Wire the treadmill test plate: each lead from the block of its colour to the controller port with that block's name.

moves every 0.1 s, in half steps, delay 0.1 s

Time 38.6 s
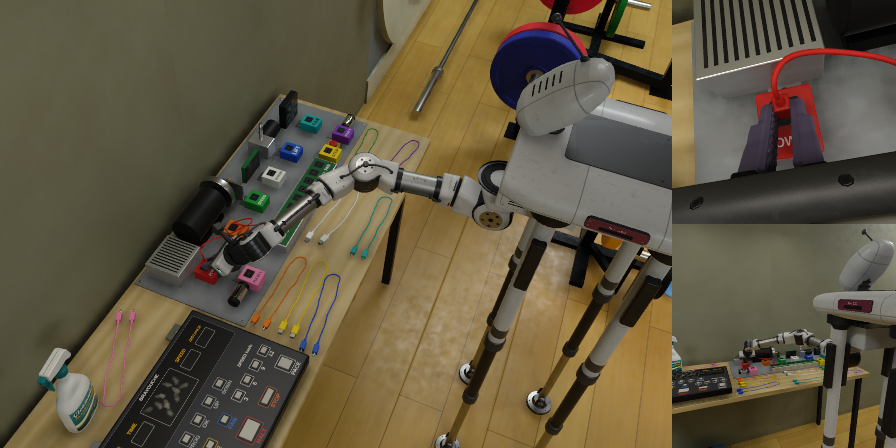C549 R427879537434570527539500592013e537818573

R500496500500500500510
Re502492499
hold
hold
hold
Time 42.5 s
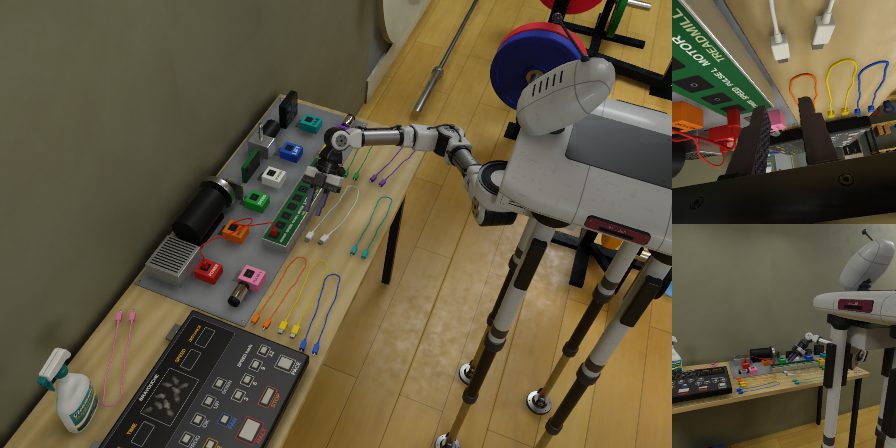C549 R502873583470572438590501457026e607845637

R508518506
hold
hold
R489514482500502500500
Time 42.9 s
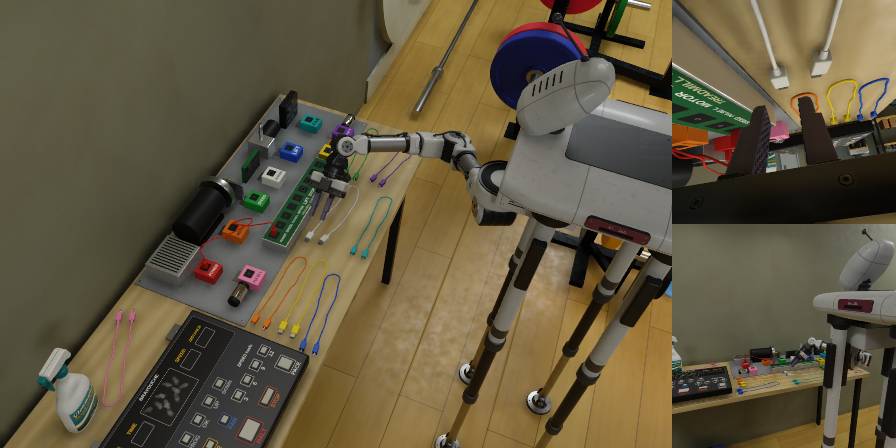C549 R505878584468571437589500455026e611850637

R480528466e480506495
R478540459500502500500
R483542470
R490540480
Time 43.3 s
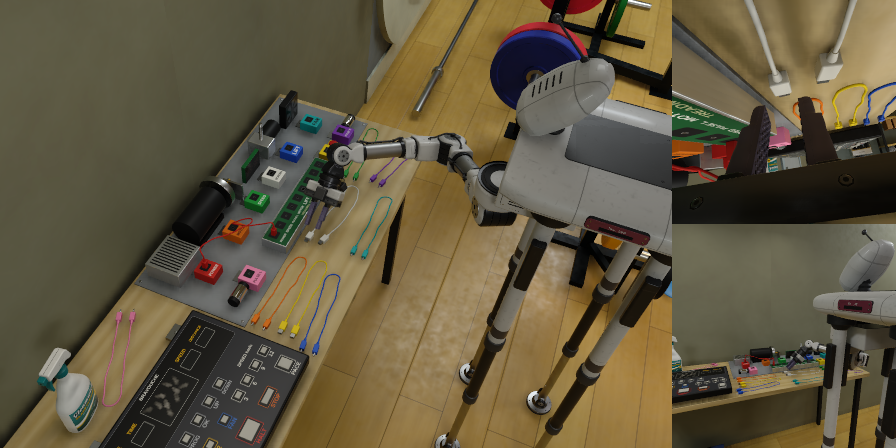C549 R501884579468571437589500454026e608851636

R495532489
R497520497
hold
hold
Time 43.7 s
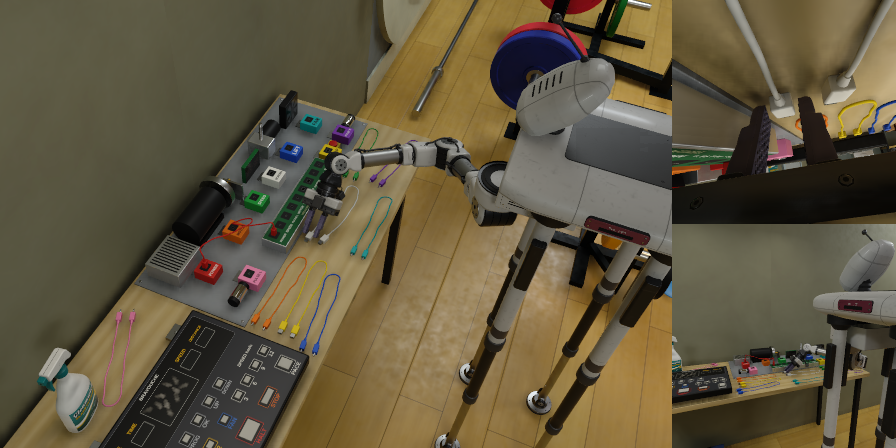C549 R500890577467571437589500454026e607854634

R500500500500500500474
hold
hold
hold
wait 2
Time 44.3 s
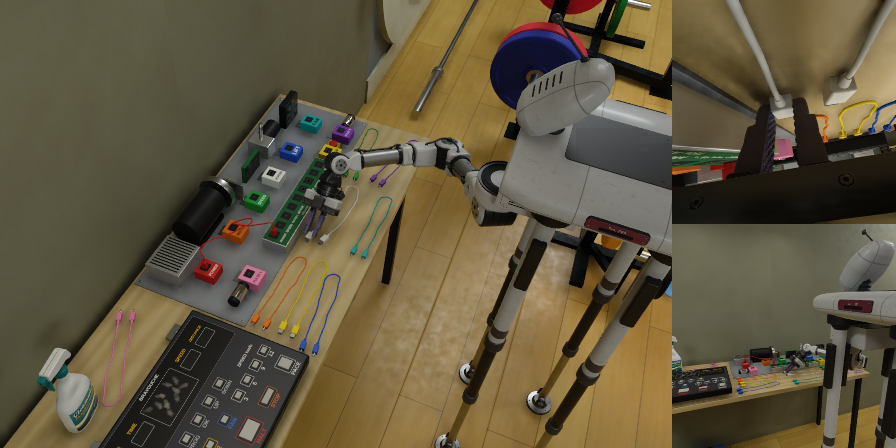C549 R500890577467571437589500454017e607854634

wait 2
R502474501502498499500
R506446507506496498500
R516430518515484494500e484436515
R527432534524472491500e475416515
